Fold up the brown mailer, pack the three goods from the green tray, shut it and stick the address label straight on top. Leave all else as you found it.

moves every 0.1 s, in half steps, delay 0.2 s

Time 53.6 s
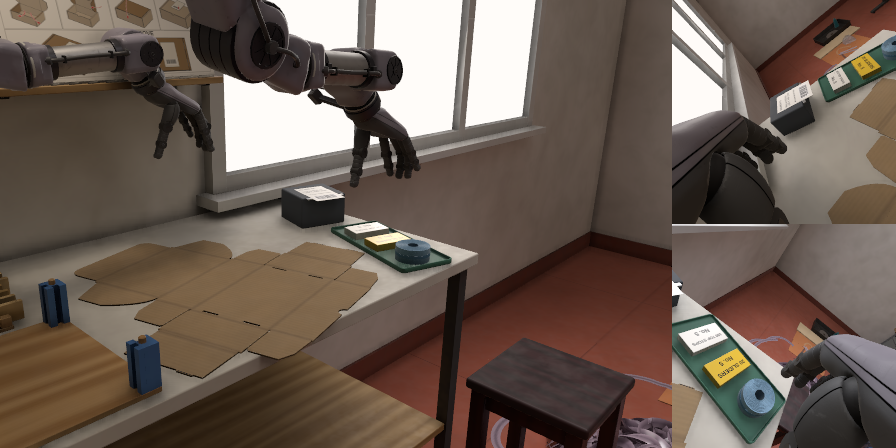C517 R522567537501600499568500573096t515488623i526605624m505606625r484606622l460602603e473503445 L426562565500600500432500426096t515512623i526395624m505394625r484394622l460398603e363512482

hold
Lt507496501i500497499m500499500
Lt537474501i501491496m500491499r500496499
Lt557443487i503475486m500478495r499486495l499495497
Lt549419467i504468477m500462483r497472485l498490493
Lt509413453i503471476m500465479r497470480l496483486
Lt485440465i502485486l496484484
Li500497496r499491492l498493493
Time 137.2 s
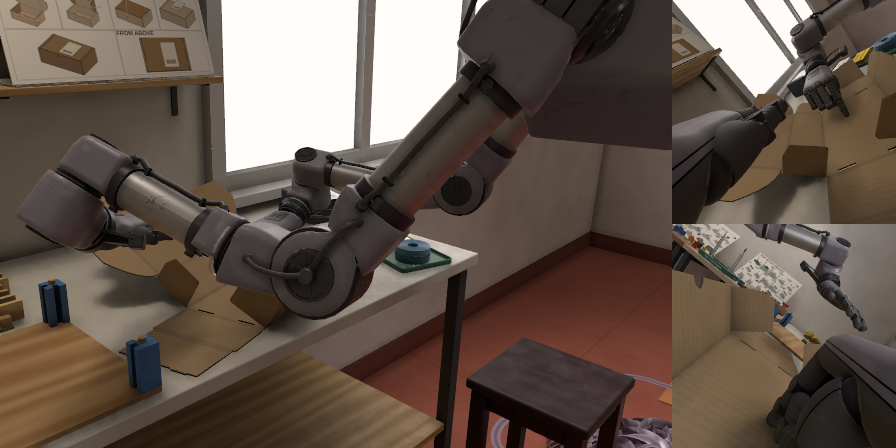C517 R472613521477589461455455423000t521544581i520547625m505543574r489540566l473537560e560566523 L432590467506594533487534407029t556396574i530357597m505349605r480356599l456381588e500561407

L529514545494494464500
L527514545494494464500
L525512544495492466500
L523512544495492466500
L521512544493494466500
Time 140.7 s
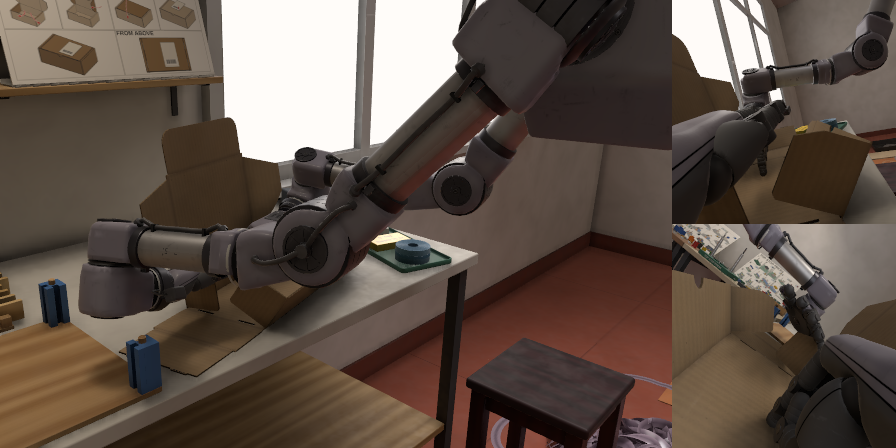C517 R472613521477589461455455423000t521544581i520547625m505543574r489540566l473537560e560566523 L465607480560574532477554419030t555396574i530357597m505347602r480355598l456378585e500558422

L508516502
L510516502495500493500l500501502
hold
L510514502l501502503
Ll501504505
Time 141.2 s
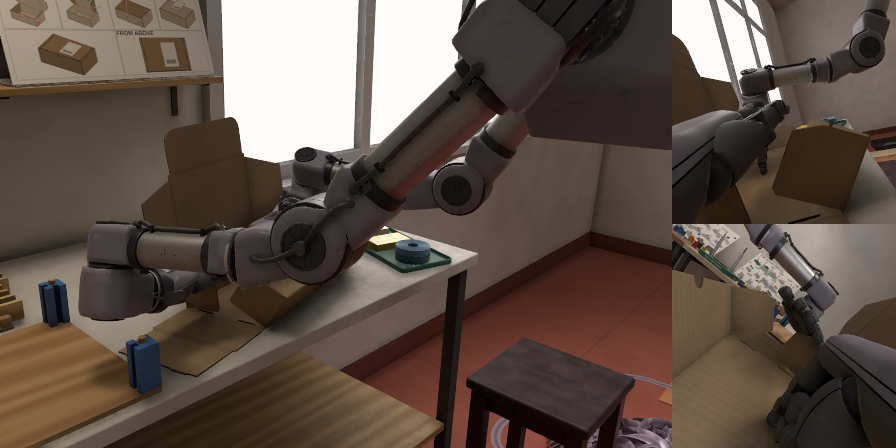C517 R472613521477589461455455423000t521544581i520547625m505543574r489540566l473537560e560566523 L465608480558574533476554420030t555396574i530357597m505347602r480355598l455376583e499558422

L510514500
hold
hold
R512492509508500493500 Ll501503504
R511454506510504492500 L510516500
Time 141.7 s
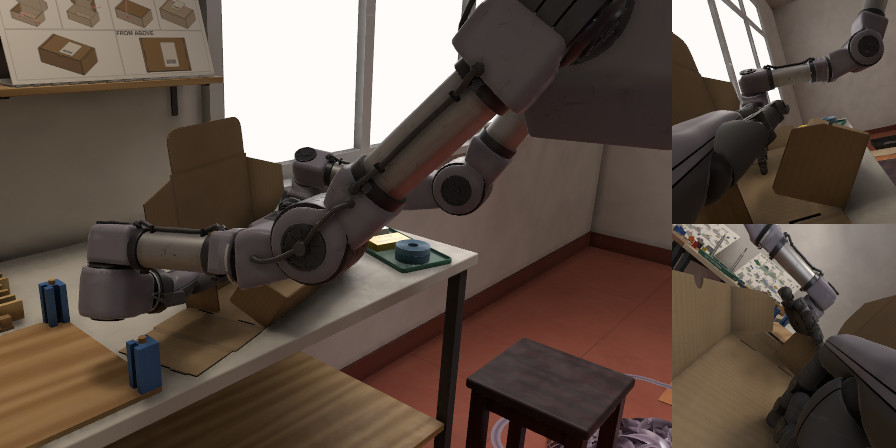C517 R472613521477589461455455423000t521544581i520547625m505543574r489540566l473537560e560566523 L465608480558575533475555420030t555396574i530357597m505347602r480355598l456377585e499558422

R513430499507508495500i499490493 L510518500l501504504
R521430496505508497500i500504503 Ll501503504
R529434498503510497500i501510506 L505514497l501504504
R533436501503510497500i501508504
R533436501505510497500i501507503 Ll501503504
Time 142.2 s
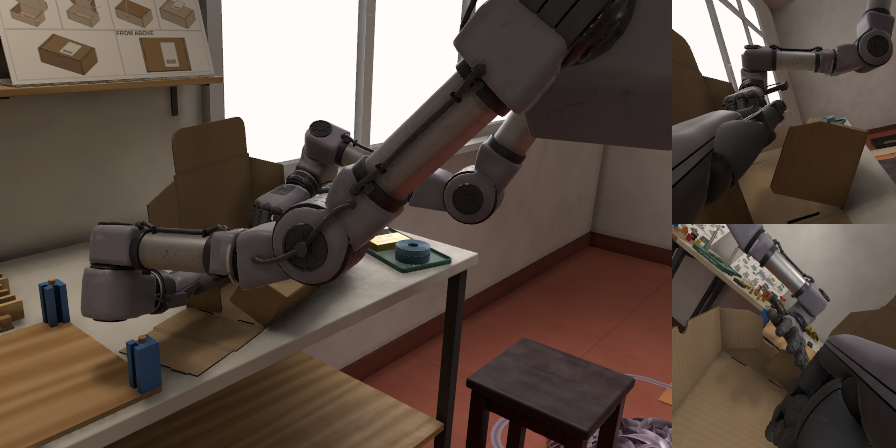C517 R477597522480593468447462424000t521543581i520539621m505543574r489540566l473537560e566570518 L465608481557575534475555420030t555396574i530357597m505347602r480355598l456377585e499558422

R531442501503510497500i500504502 Ll501503504
R518466500i500504502 L505514497l501503504
Ri500502501 L507516497
Ll501503503
Ll501502502
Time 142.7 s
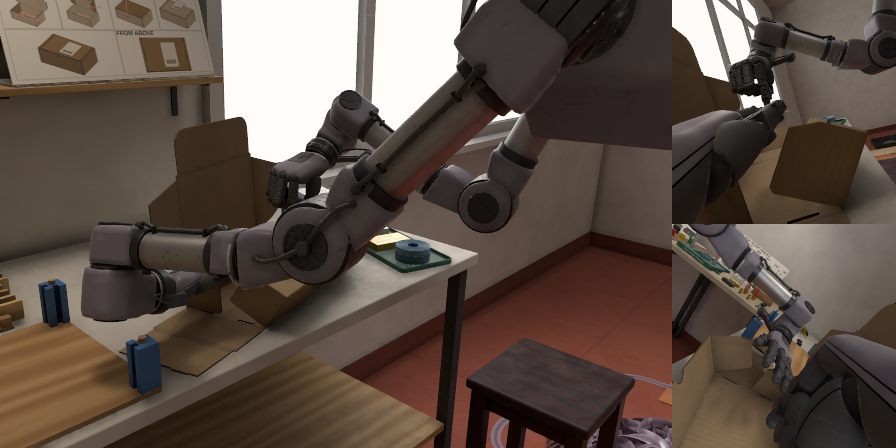C517 R483585522479594472442465427000t521544581i520547624m505543574r489540566l473537560e570572516 L466608481557575534475555421030t555396574i530357597m505347602r480355598l456378586e499558422

Ll501503503
hold
R498500502
hold
R498500500 L504516499
Ll501503504
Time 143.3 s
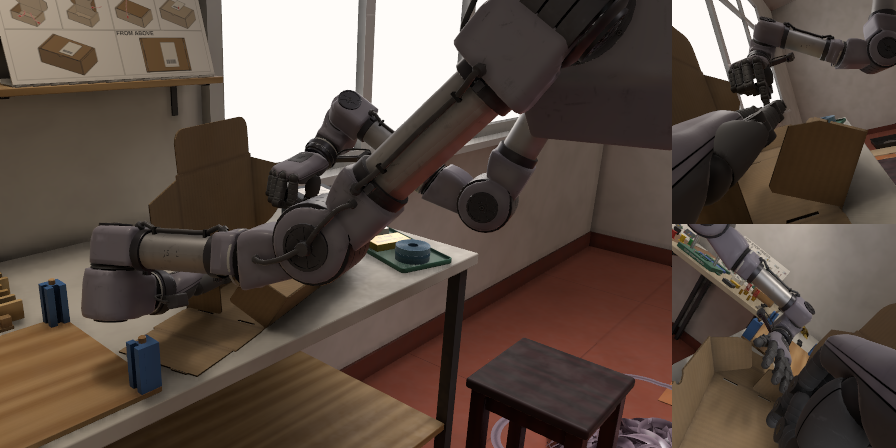C517 R483585522480594471442465427000t521544581i520547625m505543574r489540566l473537560e570572517 L466609481557575533475555420030t555396574i530357597m505347602r480355598l456379586e499558422

L507514497
Ll501503504
Rt502502501i500506502m500500501
Rt514514507i503531505m500499515r500499507l500500501
Rt526528508i506564496m500529545r500508533l500499513
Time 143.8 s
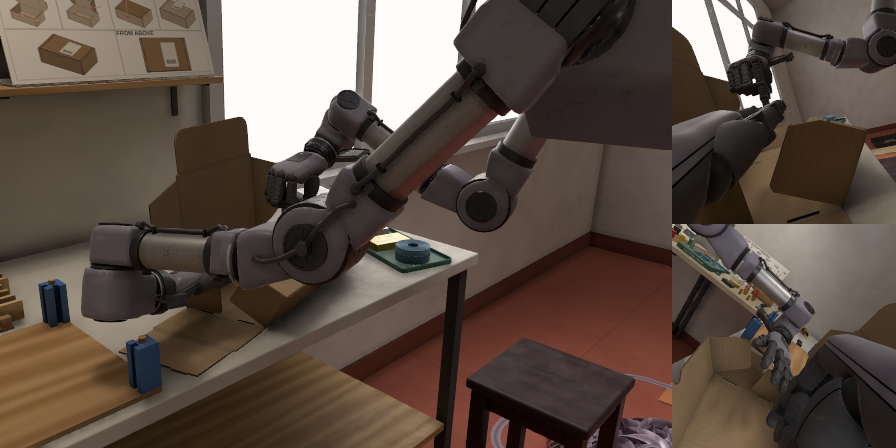C517 R482585522479594471442465427000t522545581i521548625m505543574r489540566l473537560e570572516 L466609481557575534474555421030t555396574i530357597m505347602r480355598l456378585e499558422

Rt530539501i508577479m500581543r497550553l496522539
Rt521542490i507563468m500601513r492594530l487566536
Rt508532486m500574485r491593495l484579511
Rm500531482r495555476
Rt497505497i501505495m500507495r498518485
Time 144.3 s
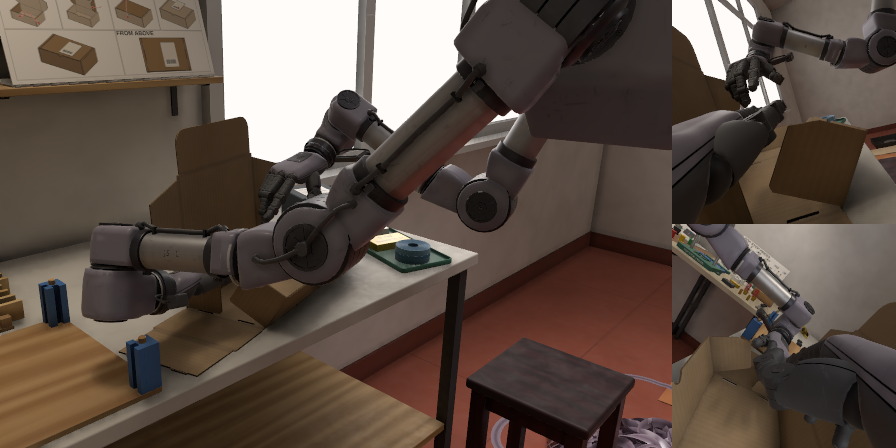C517 R482585522479594471442465427026t560591583i529633608m505632619r483611619l465580605e570572516 L466609481557575534474555421030t555396574i530357597m505347602r480355598l456378585e499558422

Rt497496505i500498502m500475515r501495505l499503498
Rt494488513i498485512m500420513r505446523l504483510
Rt486483515i497475518m500398472r509403499l513439508
Rt479485512i497477514m500427443r507410455l516423474
Rt483488506r503452442l511445453
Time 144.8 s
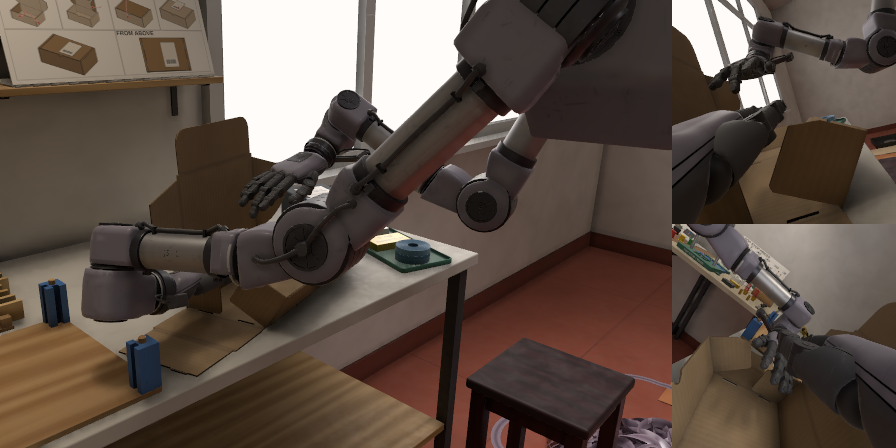C517 R482585522479594471442465427000t551591588i528625613m505566617r486584621l463590603e570572516 L466609481557575534474555421030t555396574i530357597m505347602r480355598l456378585e499558422

Rt490495500i499493503
Rt497496501m500500493l500499486
Rt499498501m500501494r500501494l500501495
R516506501505504507500t499498501m500501496
R543518499513510517500
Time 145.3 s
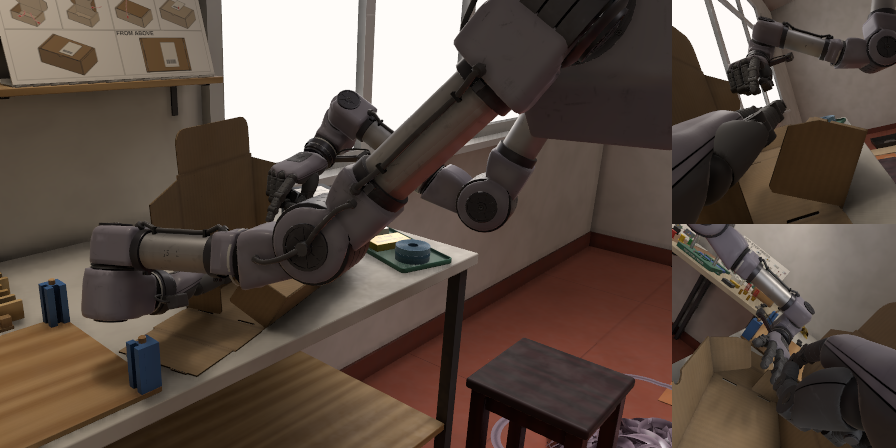C517 R482585522479594471442465427000t533579594i526610621m505540567r489536563l473535557e570572516 L466609481557575534474555421030t555396574i530357597m505347602r480355598l456378585e499558422

R566528498517514524500
R572530497518516529500
R568528498518514529500
R566526498519514527500
R566528498519516527500
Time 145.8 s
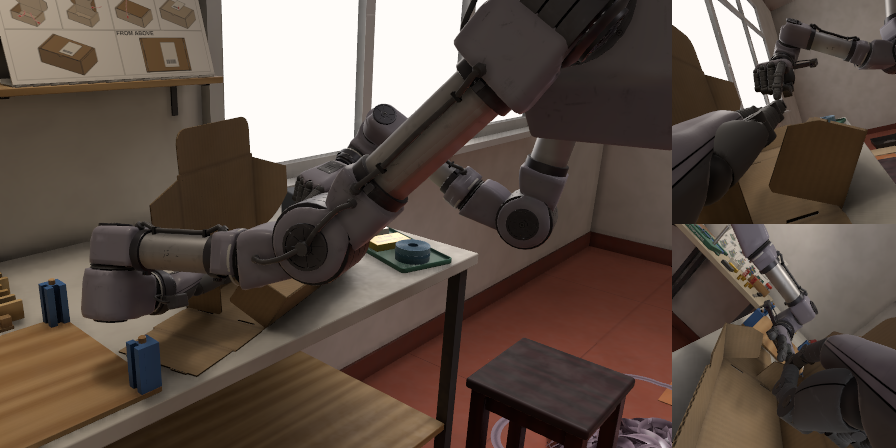C517 R495591523459590487441463429000t532578594i526610621m505540564r489537559l473536555e596578507 L466609481557575534474555421030t555396574i530357597m505347602r480355598l456378585e499558422

R568530497517516526500
R565540485515514526500
R556558467513514525500
R534570465510514519500
R505572487506510511500
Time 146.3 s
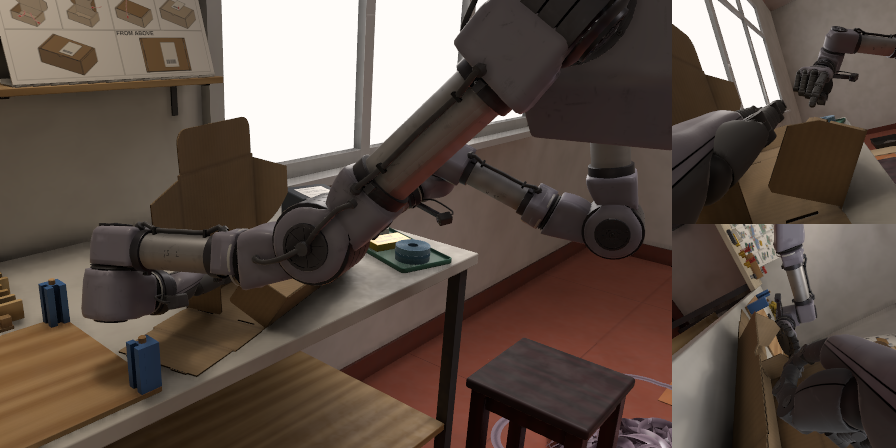C517 R512600521437577508441459431000t532578594i526610621m505540564r489537559l473536555e627574493 L466609481557575534474555421030t555396574i530357597m505347602r480355598l456378585e499558422

R484550507
R481516514
R479492512497496495500
R471482512493490486500
R463480521490484479500 Ll501504504
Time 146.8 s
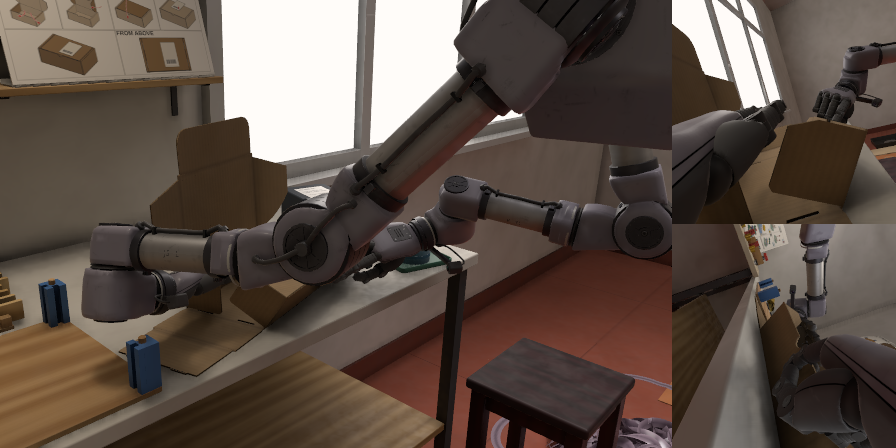C517 R512611520432572514440457433000t532578594i526610621m505540564r489537559l473536555e625574492 L466609481557575534474555421030t555396574i530357597m505347602r480355598l456378585e499558422

R458484526491484477500
R469490520492488480500
R489496506 L507514495l501502502
L507516495
R502502498 Ll501502503
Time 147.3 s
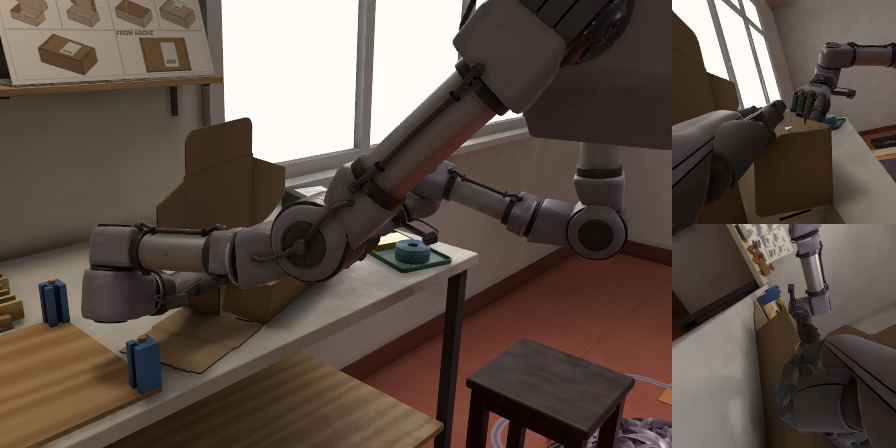C517 R503607524444583501442461429000t532578594i526610621m505540564r489537559l473536555e612578502 L465609481558575533475555420030t555396574i530357597m505347602r480355598l456380587e499557423

Ll501501503
L507516495
Ll501504505
hold
Rr500501500 L511516494
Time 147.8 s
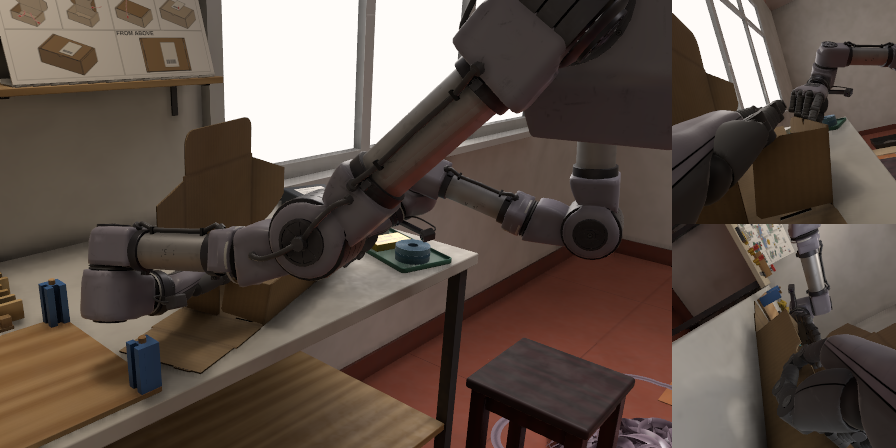C517 R503608524445583501441461429000t532578594i526610621m505540564r489537559l473536555e612578502 L465609481557575534474555421030t555396574i530357597m505347602r480355598l455376583e498557423

hold
R503500497 Ll501503503
hold
R504502499
Ll501503504
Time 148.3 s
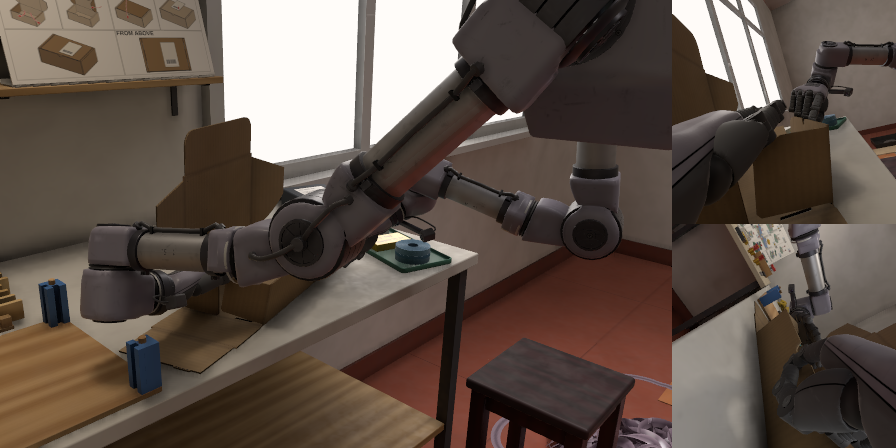C517 R503608523445583501441461429000t532578594i526610621m505540564r489538559l473536555e612578502 L465609481557575533475555420030t555396574i530357597m505347602r480355598l456378585e498557423

Rr500499500 L509516496l501504505
L509518496492498488500l501504505
L509524498496498499500
L508528502502496511500
L505528503505496515500
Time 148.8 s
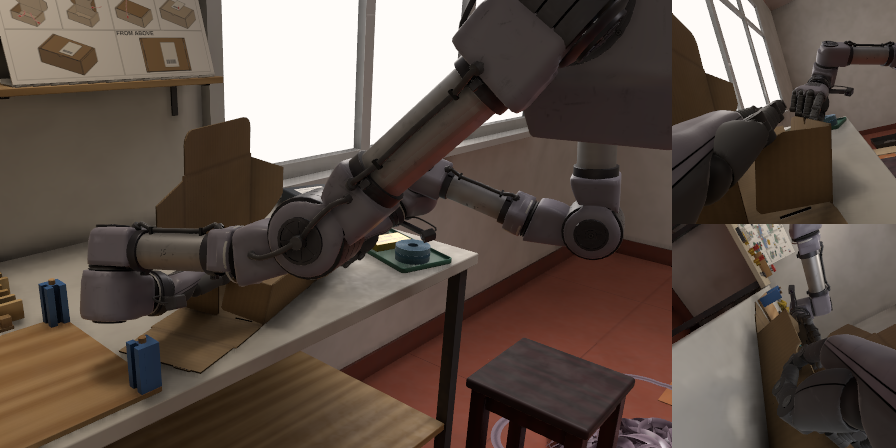C517 R503608523445583501441462429000t532578594i526610621m505540564r489537559l473536555e612578502 L465610482554577535473555421030t555396574i530357597m505347602r480355598l456378585e499558422

L503524505506498518500
L501526506508498520500t499499500
L505528505509498523500t502501500
L507522504505498515500
Lt506502500
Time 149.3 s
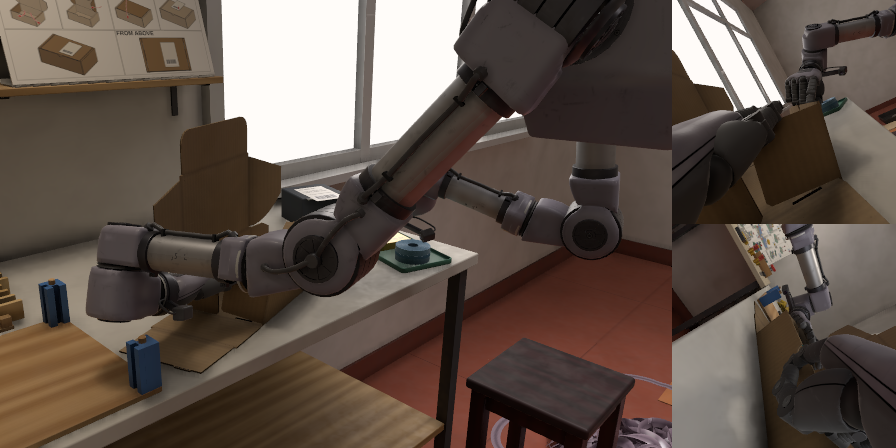C517 R503608524444583501441461429000t532578594i526610621m505540564r489537559l473536555e612578502 L462613484537582543463556426028t552395574i530357597m505347602r480355598l456381589e504562420

L509520498t509503501
L511520496500500502500t509503501l500499500
Ll500499499
Ll500498497
Lt509504501
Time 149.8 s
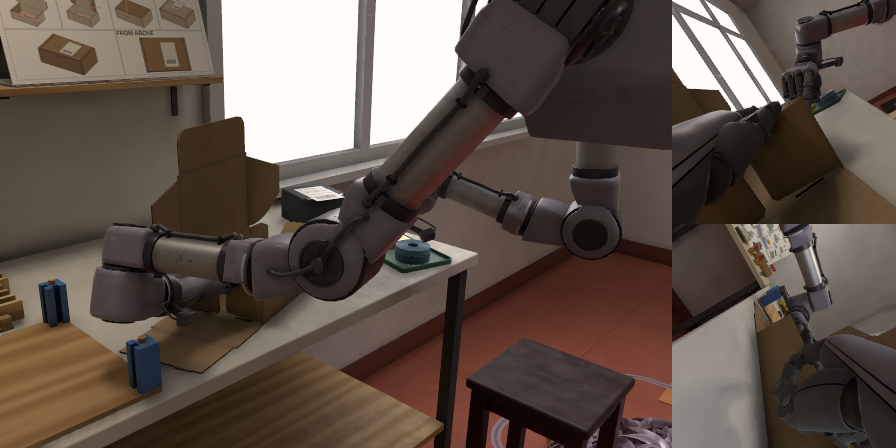C517 R503608524445583501441462429000t532578594i526610621m505540564r489537559l473536555e612578502 L461613484534583545461556427028t550394574i530357597m505347602r480355598l456380588e504562420

Lt510504501l500498498
Lt511504500l500499500
L513522495t510504500l500499500
R519502516495502497500 L513524495
R536502543490504492500 Lt510505500l501502502
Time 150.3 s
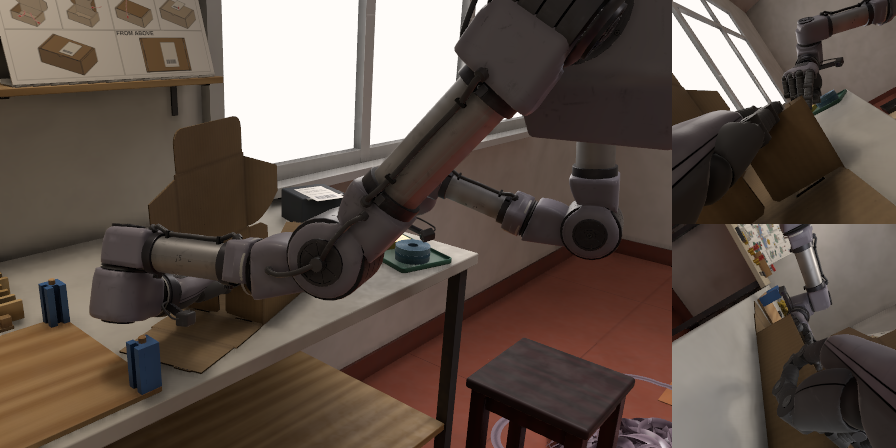C517 R503608524445583501441461429000t532578594i526610621m505540564r489537559l473536555e612578502 L461613484534583545462556427028t552395574i530357597m505347602r480355598l456377584e504562421

R548500560488506489500 Lt511505500l501503503
R552500563486506489500 Lt512505500l500501500
R541504554485506484500 Lt510504501l500499498
R528508549486506481500 Lt509504501l500498496
R519508545486506479500 L514524493t511505501l500498496
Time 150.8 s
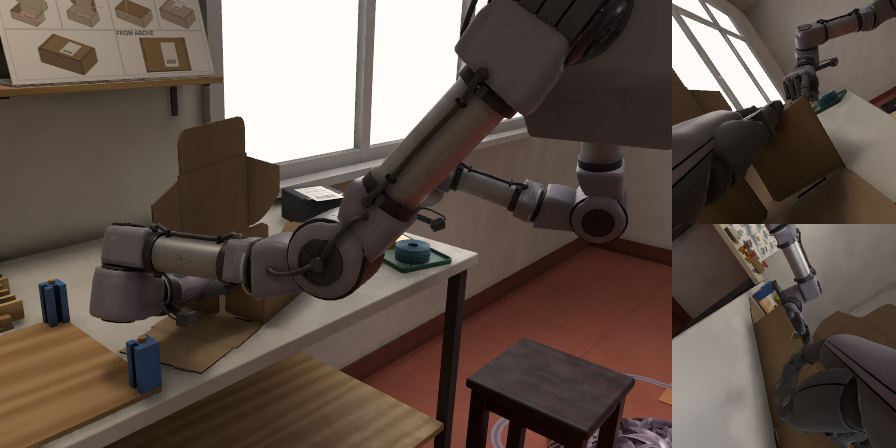C517 R513608537452588494435460435000t532578594i526610621m505540564r489537559l473536555e624573525 L461613485534582545461556427029t554396574i530357597m505347602r480355598l456380588e504562420

R521508545486504479500 L514522493l500498496
R523510546486504479500 Ll500499496
R519510545487506477500 Ll500499496
R502508537491502484500 Ll500500498
R476504524497496493500 Ll500500498
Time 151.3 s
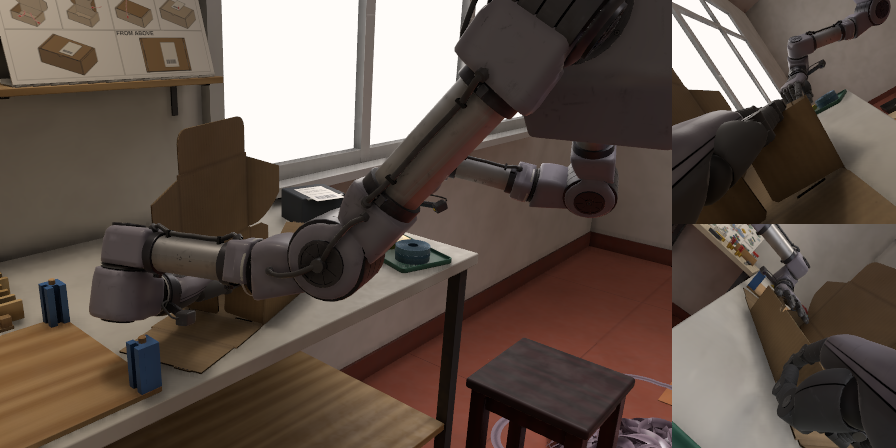C517 R518610550470594484424466444000t532578594i526610621m505540564r489537559l473536555e622568541 L461613484534582545462556426030t555396574i530357597m505347602r480355598l456378585e504562420

R461502518500492498500 Ll500499498
R460502516500490500500 Ll500499499
R453504510500484500500 Lt509504501l500499500
R440508501502476498500 L513524497
R442508492500472500500i500501500
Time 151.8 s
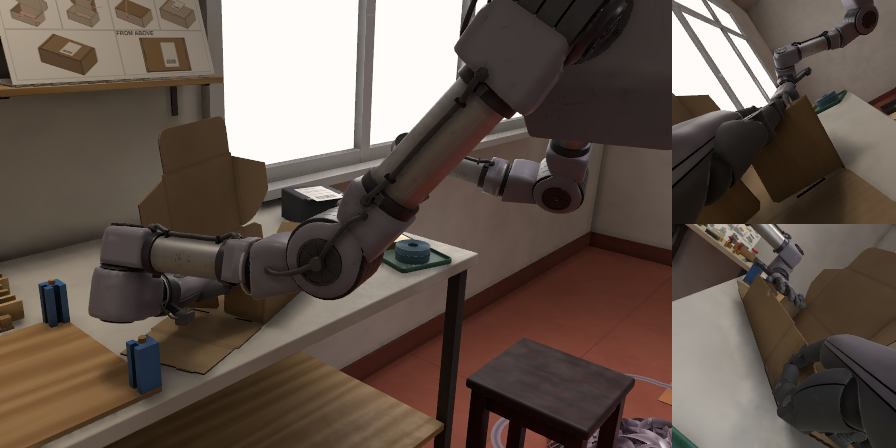C517 R509611556476595480426468440000t532578594i526609621m505540564r489537559l473536555e605570543 L461613484535582545462556426030t556396574i530357597m505347602r480355598l455377582e504562421

R458506485500476500500 Ll501501501
R470506485502480498500i500502500 Ll501501502
R473506484500480498500i500502499 L513522495t506503501l501501502
R474504480500480500500 Ll501501502
R478502477500480500500i500503499 Ll501501502
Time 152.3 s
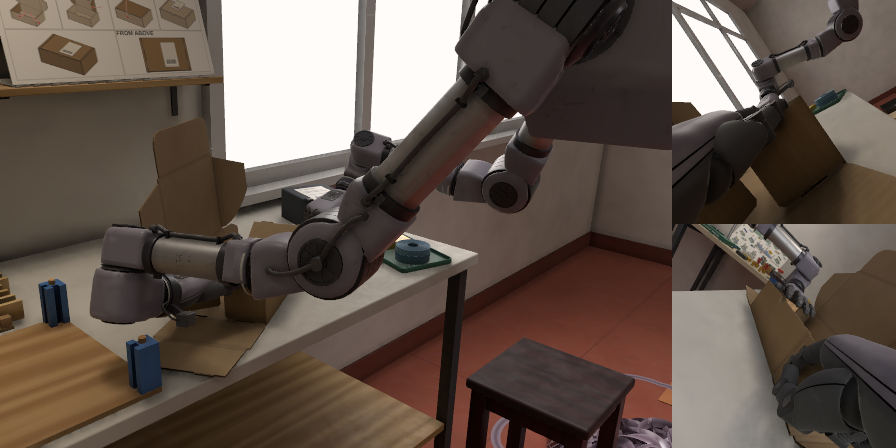C517 R496612553481595475442469425000t532578594i526609622m505540564r489537559l473536555e582569540 L461614484535582545462556426030t557397574i530357597m505347602r480355598l455377582e504562421

R483502474500480498500 L513522497t505503501l501501502
R484504470500480498500 Lt504503501l501501503
R485506456500480498500i501510496 Lt504502501
R492508445500478498500i501505498r500501501 Lt504502501l501501502
R503508439502484500500 Lt500500501l501500500
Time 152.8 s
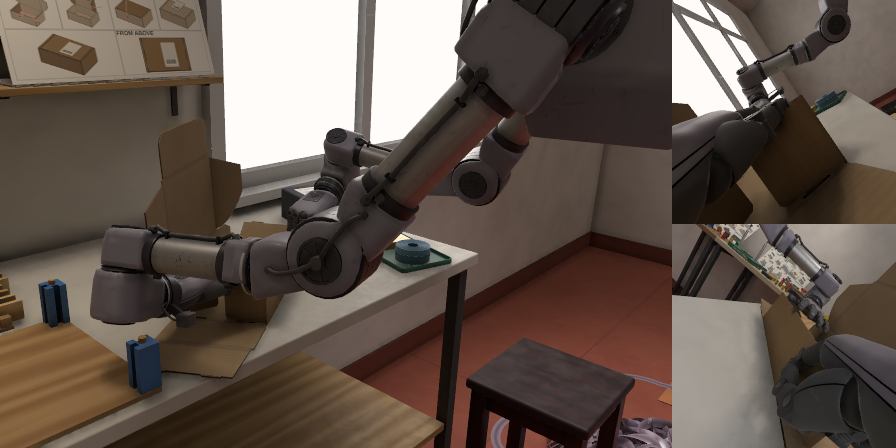C517 R490612549486595472457469415000t532578594i526606623m505540564r489537558l473536554e569565538 L461614485535582545462557427032t560398574i530357597m505347602r480355598l456378585e504561420

R515506440i501508497 Ll501500500
R512506466500502498500r500501502 Lt494498502
R497504503500508498500l500501502 Lt494498502
R487502530502510500500i501508496r500501503 Lt493498502
R486500544504512501500i501508496 Lt492498502
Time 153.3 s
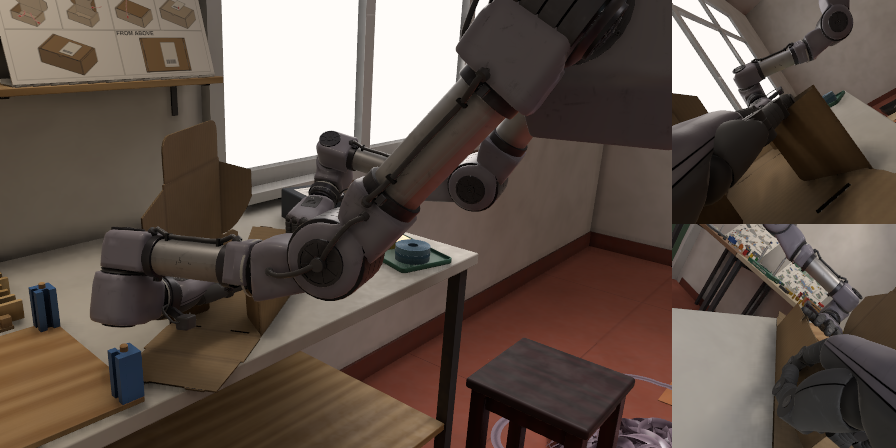C517 R492612541489595470464468413000t532578594i526608622m505540564r489537558l473536554e569567534 L462614483535582545461557427032t563399573i530357597m505347602r480355598l456378586e504562420

R505490561507520495500 Lt496500502
R532482577512528492500i500503498l500500499 Lt497500502
R530474580514526491500i500498501r500500499 L508522500t498500501
R502466574512516490500i499494503 Lt497499501
R480460573512510492500r500499498 Lt499500501l500500499
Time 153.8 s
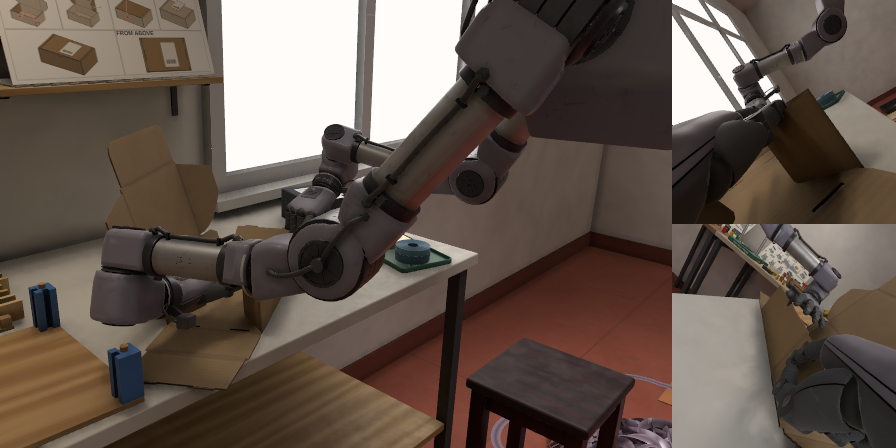C517 R493610557487597478448475418000t532578594i527617618m505540564r489538560l473537555e574565543 L462614484534582545461556427030t555396575i530357597m505347602r480355598l456378586e504562420

R476460573512510492500 L508520502
R469478567510506492500 L508520500t499500501l500499499
R453502564510502494500 Ll501500501
R448514550509500496500 Ll500500501
R457514527507500495500 Lt498500501
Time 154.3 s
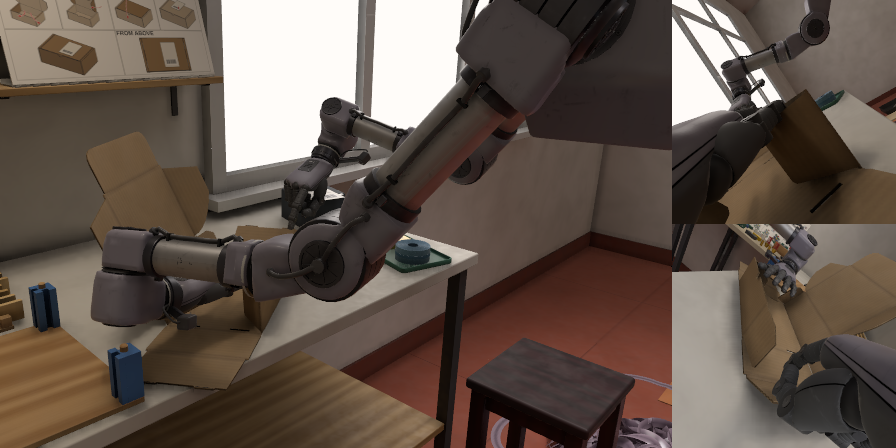C517 R486602576493599489440487421000t532578594i527611621m505540564r489537558l473537554e559552551 L462614484535582545461556427029t555396575i530357597m505347602r480355598l456378585e504562420

R461516518507500495500 Lt498500501
R466514507 Lt499500501l500500499
R476508487504498499500 Ll500499499
R486508472502496498500 Ll500500499
R487512464500494500500 Lt500500501
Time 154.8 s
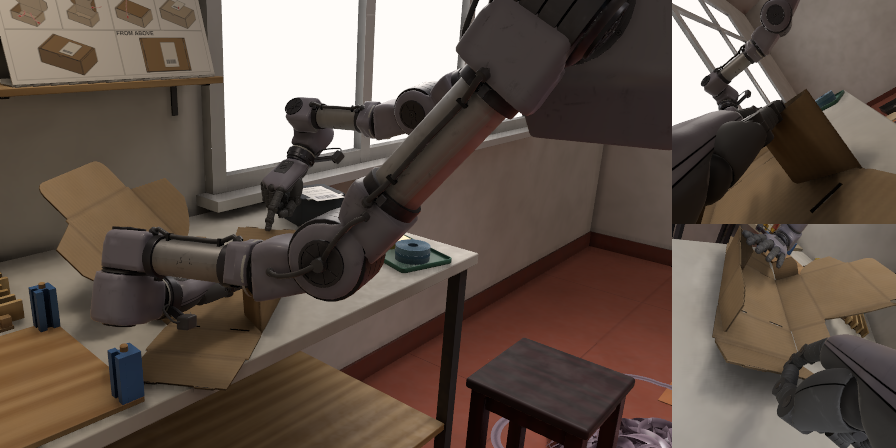C517 R474605582496600493440492421000t532578594i527611621m505540564r489537558l473537554e543535553 L462614484535582545461556427030t556396575i530357597m505347602r480355598l456378586e504562420

R494508470
R518510473495502503500 Lt499500501
R542512476493504505500
R548512478493504505500 Lt498500501
R544514469490508508500 Lt499500501
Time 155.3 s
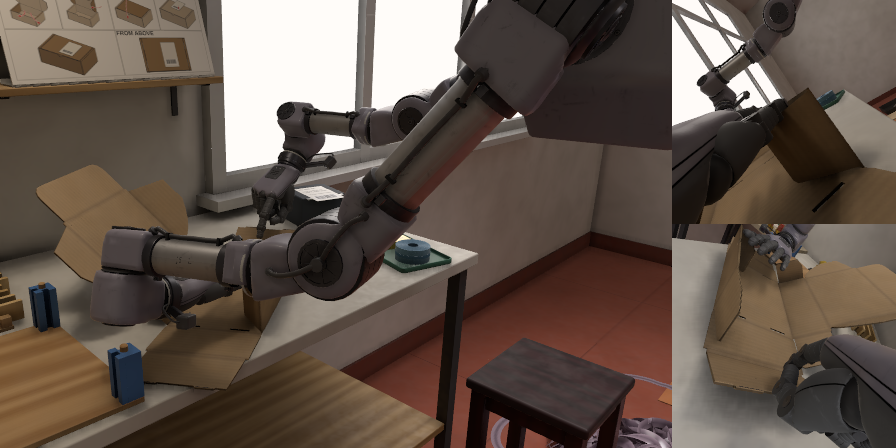C517 R474607574494600492441490420000t532578594i527611621m505540564r489537558l473537554e550547548 L462614484535582545461556427030t556396574i530357597m505347602r480355598l456378585e504562420

R542520456483512513500 Lt501501501
R539524441478516518500 Lt499500501
R524522436477518520500 Lt500501501
R506520436480514516500
R484514441487504512500 Lt500501501
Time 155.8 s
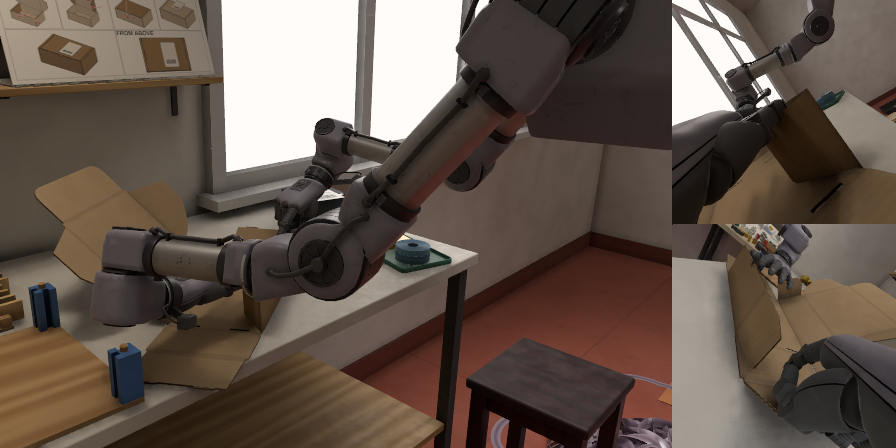C517 R484612562482596480435473429000t532578594i527611621m505540564r489537558l473537554e572565542 L462614484535582545461556427030t556396574i530357597m505347602r480355598l456378585e504562420

R472508449490502510500
R469510452489508512500i500499501
R478514462490516510500 L509522498t499500501
R484514472494518509500t501502499
R488514481496520507500
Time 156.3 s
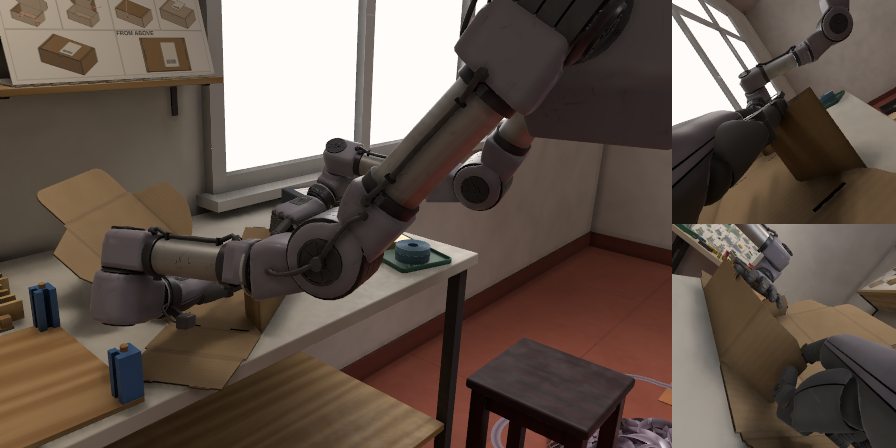C517 R477614548469590471433457439000t532577595i527613620m505540564r489537558l473537554e573568534 L462614484535582545461556427030t557397574i530357597m505347602r480355598l456378585e504562420

R487512485497520505500i500495502 Lt498500501
R497508495500512502500t500503499 Lt498500501
R519504508505494495500i499493503 Lt498500501
R538498521511480488500t499503499i499492503 Lt497500501
R551496530514472485500i499491504
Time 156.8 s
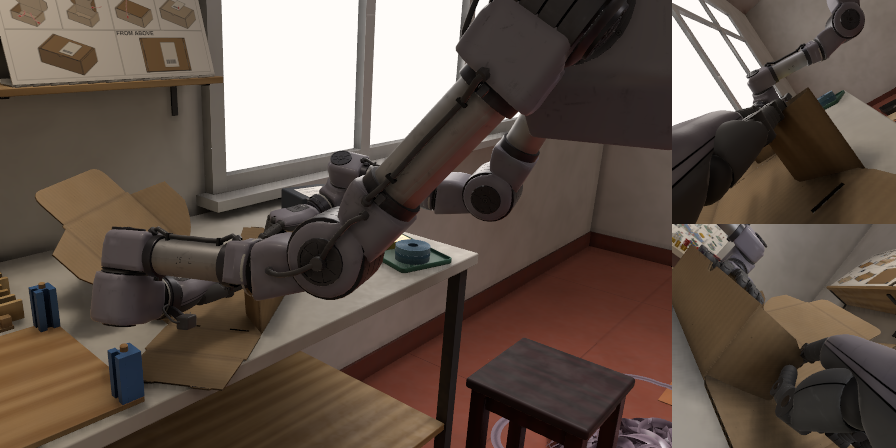C517 R474614545461588472428452450000t533577595i527615619m505540564r489537558l473537554e576571531 L462614484535582545461556427030t556396574i530357597m505347602r480355598l456378585e504561421

R556494543512478484500i499491503 Lt500500501
R559488568514494485500t500499500i499491503 Lt501501502
R553474565511506488500 Lt500500501
R543454536506512493500 L512520501
R529438506500516498500i500504499 Lt499500501
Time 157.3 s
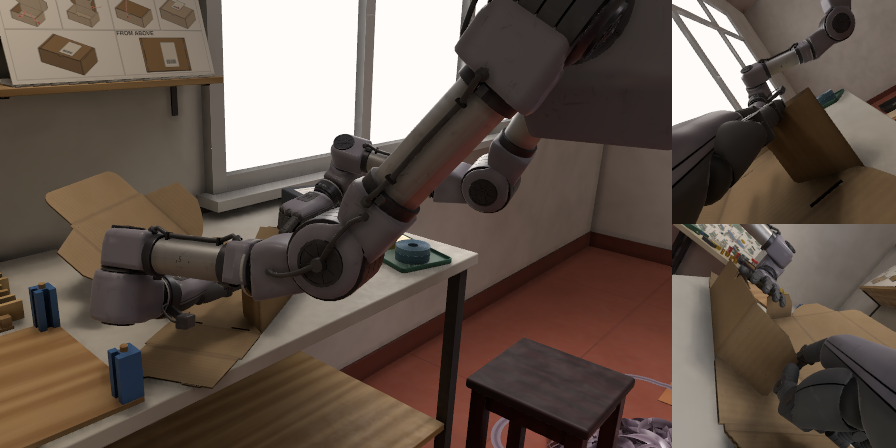C517 R486611557476594478431467436000t532579594i526605623m505540564r489537558l473537554e580568540 L462614484534583545461556427030t555396574i530357597m505347602r480355598l456378585e504562420

R528434496500518500500i501506498 Lt500501501
R521446498500514500500
R512474501
R506496501498502500500
Lt500500501
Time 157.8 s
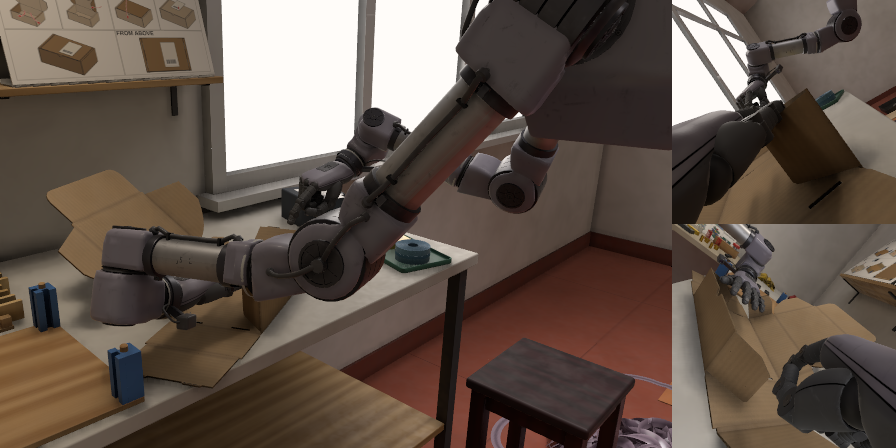C517 R493596559474595483422469445000t533579594i526610621m505540564r489537558l473537554e591569542 L462614484534582545461556427029t554396574i530357597m505347602r480355598l456378585e504562420

Lt499500501
Lt501501501
hold
R503500503
R503502505 Lt502501501
R503502503
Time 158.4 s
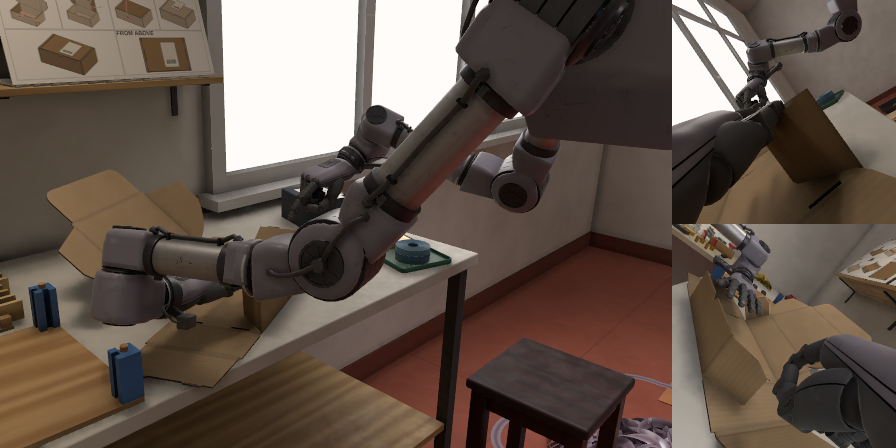C517 R493596559474595482422469446000t533579594i526610621m505540564r489537558l473537554e592569543 L462614484534582545461556427029t554396574i530357597m505347602r480355598l456378585e504562420

hold
Lt502501501
L504500501500500500500
L506488499498498502500t502502501
L508476502t499500500
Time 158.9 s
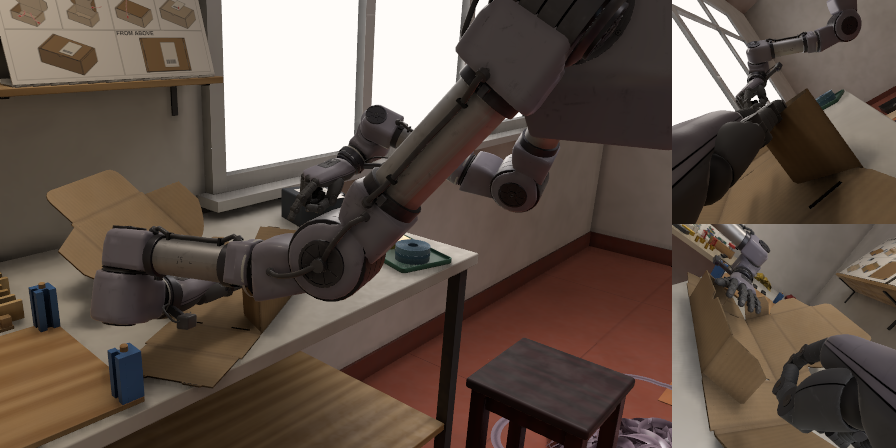C517 R493596559474595482422469446000t533579594i526610621m505540564r489537558l473537554e591569543 L462614484535582545461556427030t556396575i530357597m505347602r480355598l456378585e504562420

L504456501t497499500
L500440502t494497500
L499440504495490503500t498499499
L503450507492478507500t501500499
L506454511492470508500
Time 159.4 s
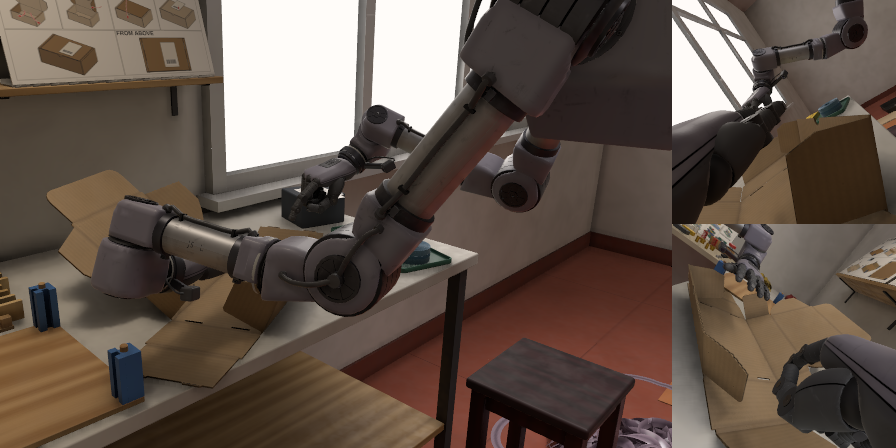C517 R493596559474595482422469446000t533579594i526610621m505540564r489537558l473537554e591569543 L463600484529585544464552423029t553395575i530357597m505347602r480355598l456378585e510566417

L506454511492470508500
L503452513490470508500
L503452513490470508500
L503454513492470508500
L504456511492472508500
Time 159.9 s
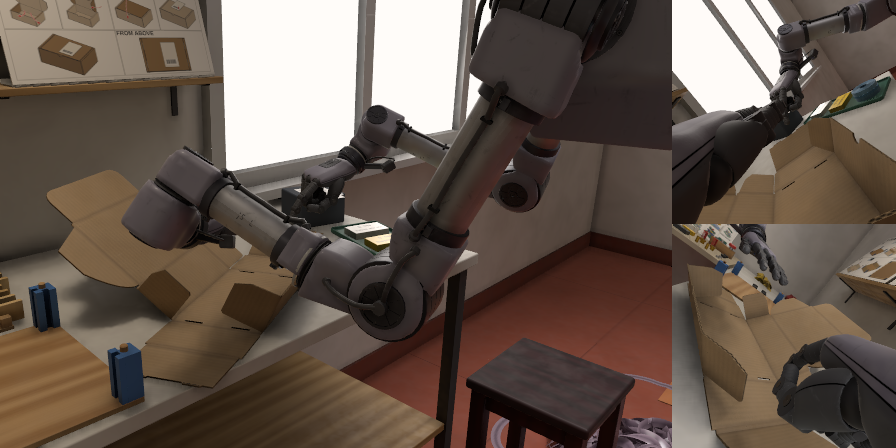C517 R493596559475595482422469446000t533579594i526610621m505540564r489537558l473537554e591569543 L463589487512590542482543412030t555396574i530357597m505347602r480355598l456378585e523572417

L503472507495482505500
hold
hold
hold
hold
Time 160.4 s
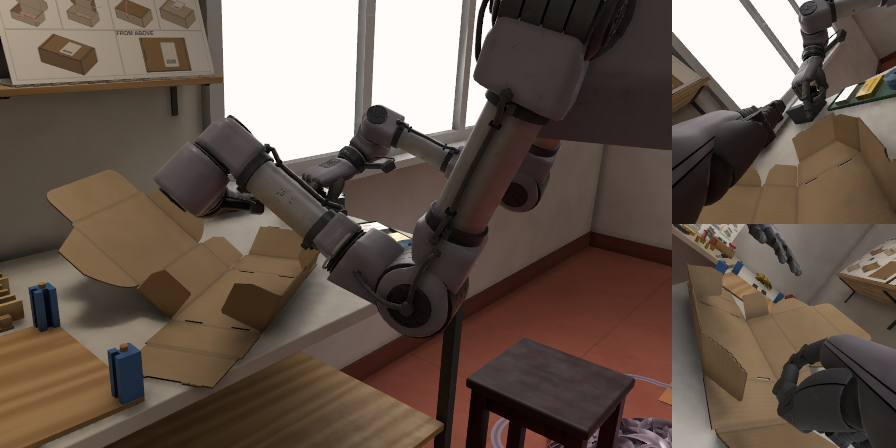C517 R493596559475595482422469446000t533579594i526610621m505540564r489537558l473537554e591569543 L463582488502592539493540408030t555396574i530357597m505347602r480355598l456378585e529573422

hold
L498500500
L495500497
hold
hold
hold
